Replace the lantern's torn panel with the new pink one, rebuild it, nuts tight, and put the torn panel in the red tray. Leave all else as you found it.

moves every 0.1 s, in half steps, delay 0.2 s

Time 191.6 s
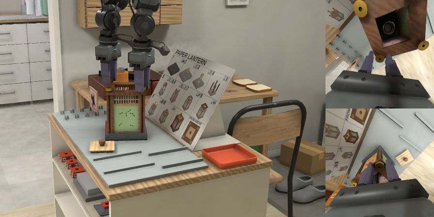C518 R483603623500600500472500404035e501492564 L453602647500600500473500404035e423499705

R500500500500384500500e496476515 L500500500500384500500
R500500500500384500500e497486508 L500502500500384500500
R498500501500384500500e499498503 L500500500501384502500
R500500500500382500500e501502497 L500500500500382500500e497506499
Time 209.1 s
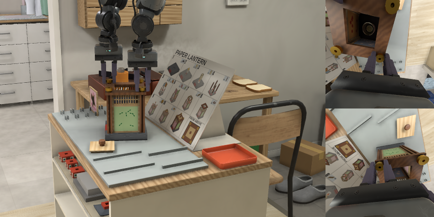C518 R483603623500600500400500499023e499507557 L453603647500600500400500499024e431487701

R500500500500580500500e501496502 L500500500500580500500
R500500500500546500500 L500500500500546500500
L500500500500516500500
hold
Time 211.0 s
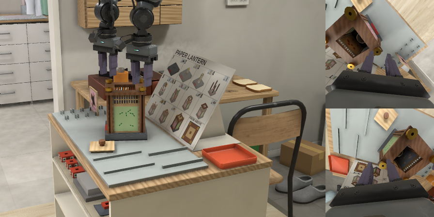C518 R483596618500600500417500556039e503499553 L451595650500600500417500556035e429479704

R436578458498434501500e485546492 L459546583498436501500e406548558
R425594475500434500500 L457552589500436500500e407544547
R422598479500434500500 L455552585502436499500e403544540
R424596482500436500500 L459550583502438499500e410540530
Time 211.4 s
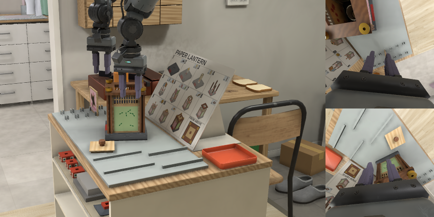C518 R473606604500600500401500513039e503503546 L443600667500600500401500514031e412484716

R431588483500442500500 L461548578500442500500e428524521
R449566488500456500500 L471534559500456500500
R469542491500472500500 L482522536500474500500
R487518496501486502500 L495510516500488500500
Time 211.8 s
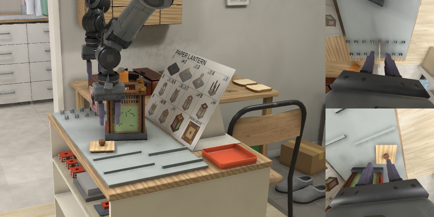C518 R455629599500600500408500462039e494517554 L433612687500600500407500463031e391492724

R495504498
R500500500
hold
hold
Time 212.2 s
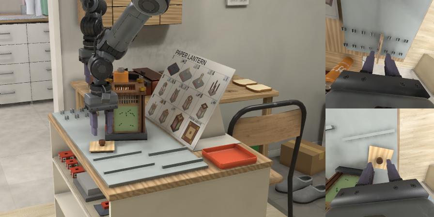C518 R452633598500600500412500453039e493518554 L431614690500600500410500455031e389493724

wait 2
R500508500 L500508500
R501516502 L500518500
R498526501 L499526498
R499530503 L497530499
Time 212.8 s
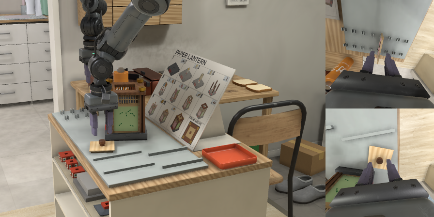C518 R452633599499600500412500453039e493519554 L432615690500600500410500456031e390493724

R500530500 L498532501
R502526499 L500528500
R502520499 L500520500
R500514500 L501512502
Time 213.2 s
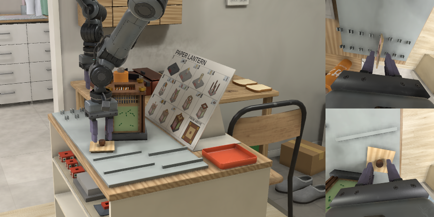C518 R452640599499600500412499453039e490523555 L431622690499600500410499456031e392498722

Re495508494
R500500500
L500500500
R500500500500500500461 L500500500500500500469
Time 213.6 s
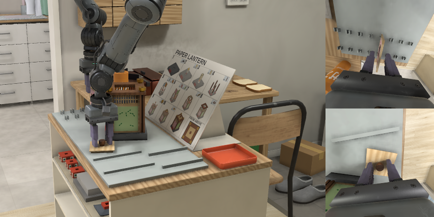C518 R452643599499600500412499453039e489524554 L431624690500600500410500456031e392498722

R500500500
hold
L500500500
hold
hold
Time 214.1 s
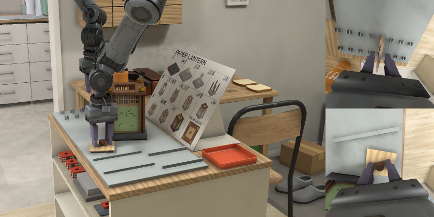C518 R452643599499600500412499453033e489524554 L431624690500600500410500456023e392498721

hold
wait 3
R500490500 L500492500
R500474500 L500482500
R501446502 L500466500
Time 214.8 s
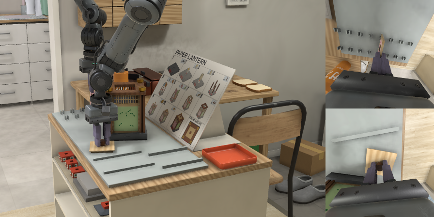C518 R452642599500600500412499453020e489524554 L431624690500600500410500456004e392498721

R500418500 L497452499
R500394500e536446495 L494436501
R502378499e537436502 L487422500
R502372504e533434504 L479408502
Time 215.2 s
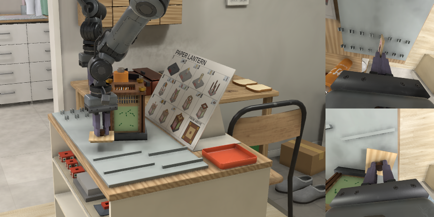C518 R452631599500600500412500453020e493519552 L431617690500600500410500456004e390494723

R503376505e527436509 L472398503500500500500
R511398526e519438524 L470394502
R523426551e511428548 L470394502
R537458582e497442564 L472396503
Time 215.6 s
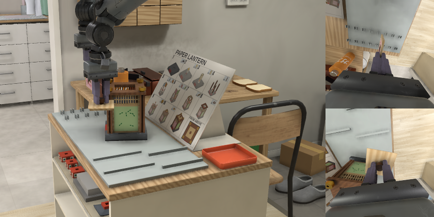C518 R452601600500600501412500453020e502502554 L426594690501600500410501456004e375481728

R547484606e486468565 L474404502
R548496614 L478430500
R547498606502500499500 L487456500
R538498580 L494478501
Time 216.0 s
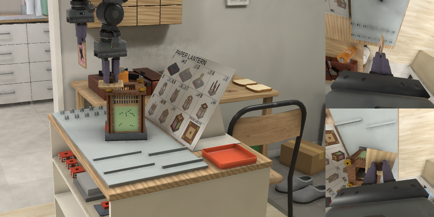C518 R459593616499600499412499453020e501494564 L420575691501600500410501456004e365475729

R523500551
R512500523
R503500505
hold
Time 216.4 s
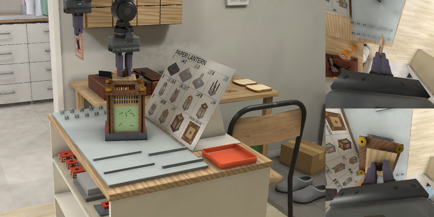C518 R467593634499600500412499453020e496493574 L419568691500600500410500456004e362473728

hold
hold
R500508500
R500518500
R499528503
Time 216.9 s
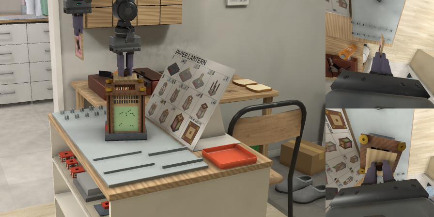C518 R468593635500600500412500453020e496493575 L419569691500600500410500456004e362473728

R499530503
R500526500
R500518500
R500512500
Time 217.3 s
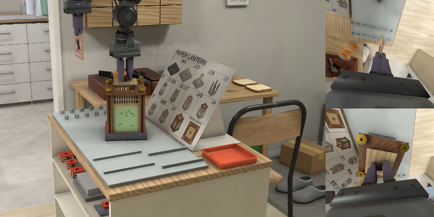C518 R468599635500600500412500453020e494497575 L419569691500600500410500456004e362473728

R500508500
R500504500
hold
hold
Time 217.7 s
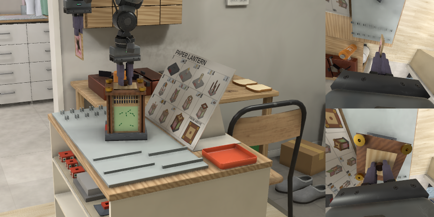C518 R468602635500600500412500453020e494498576 L419569691500600500410500456004e362473728

R500500500500500500519
hold
hold
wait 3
R500496500
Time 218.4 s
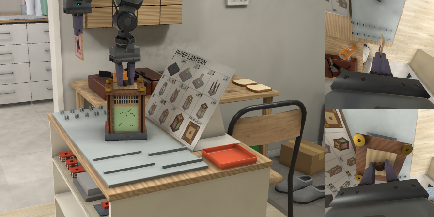C518 R468602635500600500412500453037e494498576 L419569691500600500410500456004e362473728

R500486500
R500470500
R501454502
R503444501e511464499
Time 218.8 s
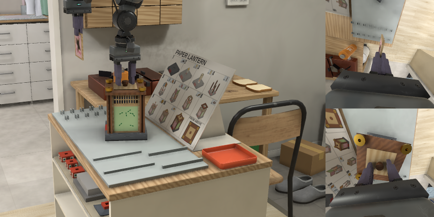C518 R468600635500600500412500453039e495496575 L419569691500600500410500456004e362473728

R500440500e511460499
R499448498
R500464500
R500480500
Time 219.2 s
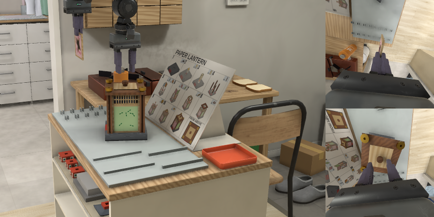C518 R468587635500600500412500453039e497489574 L419569691500600500410500456004e362473728

hold
hold
hold
B500497500
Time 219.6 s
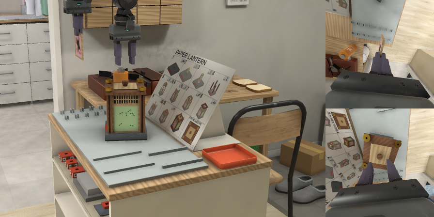C518 R468584635500600500412500453039e497487574 L419569691500600500410500456004e362473728

B502489500
B504478500
B506467500
B507457500
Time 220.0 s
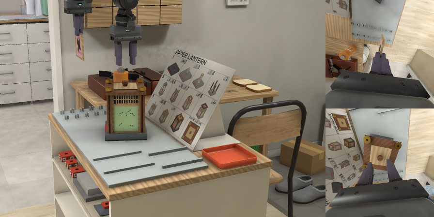C518 R469584633500600500412500453039e498487573 L420569689500600500410500456004e363473727

B509449500
B510443499
B511438499
B511437500
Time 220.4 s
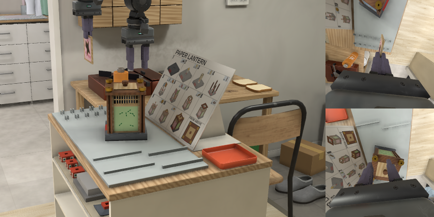C518 R481584616500600500412500453039e509487558 L432569672500600500410500456004e374473712

B511437500
B511439500
B511443500
B509449500
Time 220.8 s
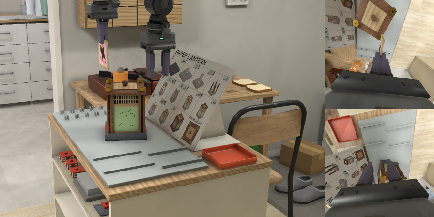C518 R498584593500600500411500454039e526487535 L449569649500600500410500456004e391473690

B507457499
B506467499
B504478500
B502489500
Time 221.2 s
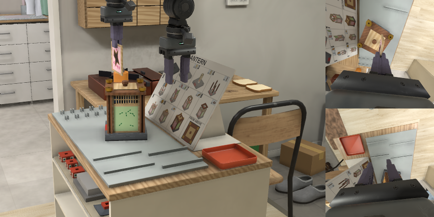C518 R511584575500600500411500454039e540487516 L463569631500600500410500456004e405473671

hold
hold
hold
hold
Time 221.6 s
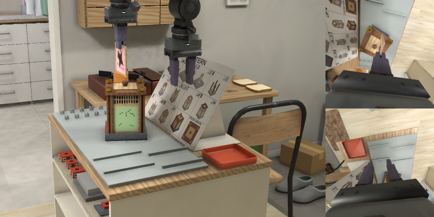C518 R514584573500600500411500454039e543487511 L465569628500600500410500456004e409473666

R501500497 L504500498
R501500484 L514500488501500497500
R504498464 L532500475503500492500
R509498433e526476453 L559500457506500486500
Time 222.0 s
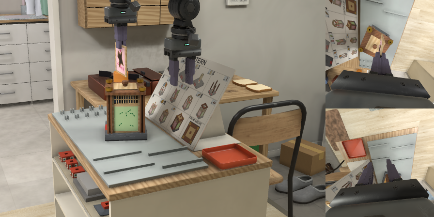C518 R514584572500600500411500454039e543487511 L466569628500600500410500456004e409473666

R511498407e535464431 L580500442509500482500
R515496392 L595500430512500479500
R514496385 L597498426512500479500
R514496385 L599498426511502477500
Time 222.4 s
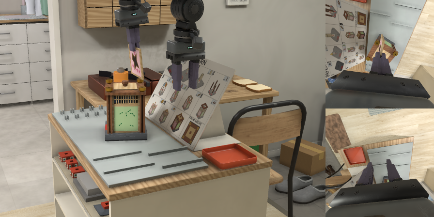C518 R516583556500600500411500454039e549483501 L480569618511599506411513456004e424473666

R512498386e516488394 L601498425511502477500e637504443
R512498386e510486390 L599498426511500477500e635490430
R515496387e500498379 L599496426511500477500e630476415
R515498387 L599496426511500477500e617482403
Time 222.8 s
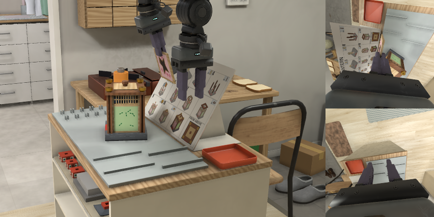C518 R519582531500600500411500454039e554481478 L502568601528595514414531459004e455474657

R512498386 L598498428511500477500e605480393
R512496391 L589512437511500477500e586496399
R512498400 L580528451511500477500e564522414
R509500424 L563558473511502477500e535560444
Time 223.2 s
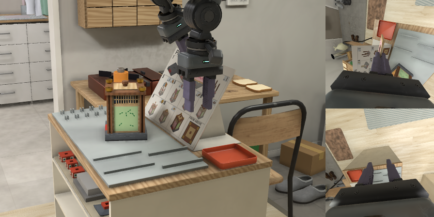C518 R522582506500600500411500454039e552480450 L524568585544587521422549462004e481470636

R505498453 L546586497511502477500e514582466
R501498479 L535604512511500477500
L532612515511500477500
L530614516511502477500e493586472
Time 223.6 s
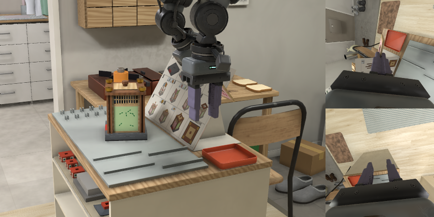C518 R524581491500600500411500454039e544478429 L537583581558576528432565466004e490481621

L527614518512502479500e491586464
R500502500 L524612521512500479500e492580453
L526600516510500479500e489578447
L516576514506502486500e485564461
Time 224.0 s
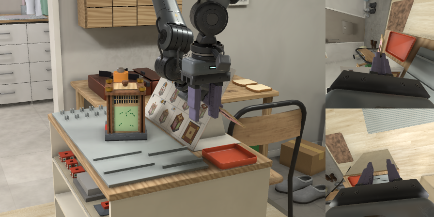C518 R524581491500600500411500454039e543478428 L545610584572560535446580474004e490504610

L509548509504502491500e485544479
L502524508
L497510504
hold
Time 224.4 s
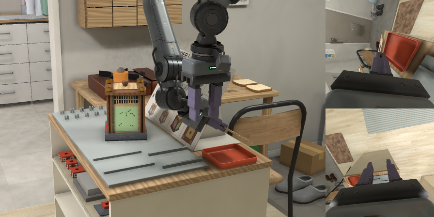C518 R524581491500600500411500454039e543478428 L548621586577553537452585477004e487513604

hold
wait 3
L499502503
hold
hold
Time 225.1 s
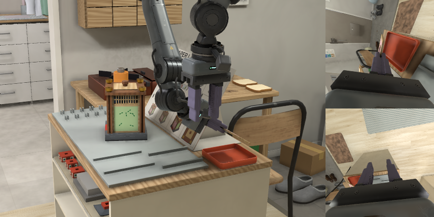C518 R524581491500600500411500454039e543478428 L548622586576553537452585477004e487514604

hold
L498512501e493514499
L497526499e485528496
L496540497e479538493
R500500500 L496544497500500500500e475544490
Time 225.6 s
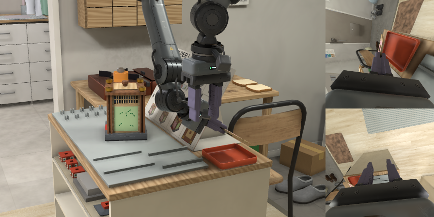C518 R524581491500600500411500454039e543478428 L548623586576553537452585477004e486515604

L497542499e475542486
L498536501e479534484
L500524500e486524489
L499514498500500500538
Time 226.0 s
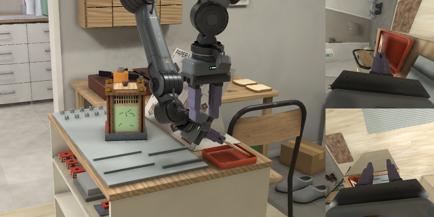C518 R524581491500600500411500454039e543478428 L547633586576553537452585477004e480525600

hold
L502500499
hold
hold
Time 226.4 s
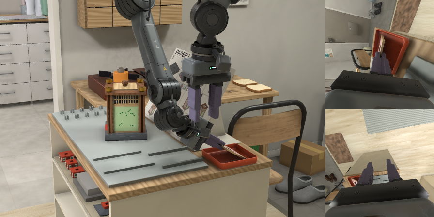C518 R524581491500600500411500454039e543478428 L547636586576553537452585477004e479527599

hold
hold
hold
hold
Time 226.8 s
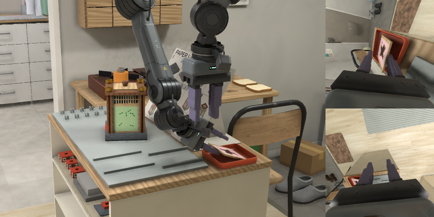C518 R524581491500600500411500454039e543478428 L547636586576553537452585477042e479527599

hold
L495496498
L486492494e498498514
L477484489e496494524
L469478487e501488529
L468466485497500504500
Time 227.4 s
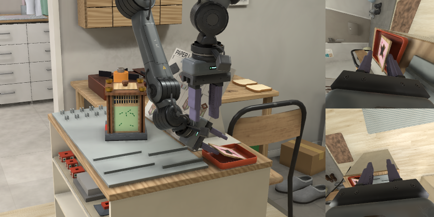C518 R524581491500600500411500454039e543478428 L546635585576553537452585477042e479527601

L465454484495500512500
L466434486491500522500
L468420485486500530500
L475414486484500530500
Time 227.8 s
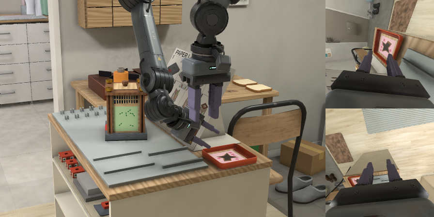C518 R524581491500600500411500454039e543478428 L537626581572559535447581474042e479519615

L478418487484500530500
L482432491488500526500
L487452496492500520500
L492472497495500512500
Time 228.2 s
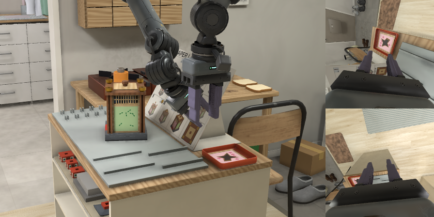C518 R524581491500600500411500454039e543478428 L532610578559576528432565467042e470518629

hold
hold
hold
L500500500
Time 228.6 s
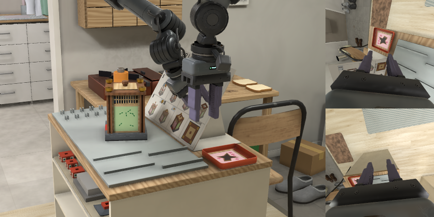C518 R524581491500600500411500454039e543478428 L530602578552582525426557464042e463523632

hold
hold
hold
hold
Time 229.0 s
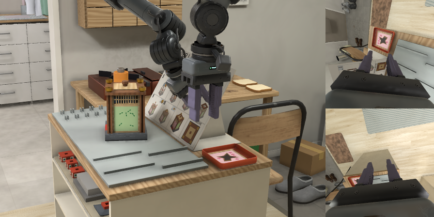C518 R524581491500600500411500454039e543478428 L530602577552582525426557464042e463523632

hold
hold
hold
hold
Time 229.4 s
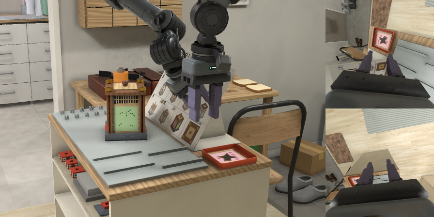C518 R524581491500600500411500454039e543478428 L530603577552582525426557464042e463524632

done
